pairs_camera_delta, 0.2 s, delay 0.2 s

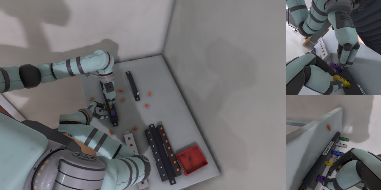R -163 79 890, 67 30 67, -14 -85 51, 11, tips 13 23 105, 13 55 105, 6 37 62. L -148 33 906, -7 52 85, -39 -80 45, 3, tips 14 -28 104, 13 -49 105, 6 -37 53. Base. Camera 865, 9 -52 -85

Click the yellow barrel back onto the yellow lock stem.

R: position x=+0 y=+0 z=+0 grip=+1 thumb thumb_x=+0 thumb_y=+0 thumb_z=+0 index index_x=+0 index_y=+0 index_z=+0 middle middle_x=+0 middle_y=+0 middle_z=+0 | L: position x=-1 y=+5 z=+10 rotation rx=-0.1 ry=+1.1 rz=+2.5 grip=-3 thumb thumb_x=+3 thumb_y=-29 thumb_z=-14 index index_x=+6 index_y=+27 index_z=-15 middle middle_x=+0 middle_y=+0 middle_z=+0 | base forward=+0 left=+0 turn_left=+0.0
